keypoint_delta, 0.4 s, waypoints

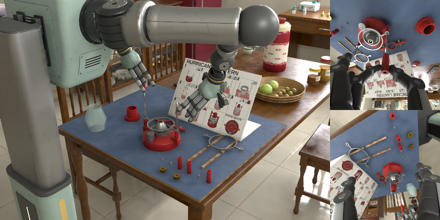R 130 597 1209, -19 93 33, -87 0 -49, 126, tips 0 -76 145, 23 75 146, 0 74 146, -23 101 130. L -111 577 1461, 41 90 13, -32 1 95, 11, tips 0 16 144, 23 -78 145, 0 -13 146, -23 -77 145. Base. Camera 863, -1 44 90, 100 3 0

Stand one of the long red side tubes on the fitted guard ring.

R500500501t500501500i500499500m500499500r500501498 L500510500504500490496500510t500488495i500499499m500518492r500500500 B500500500
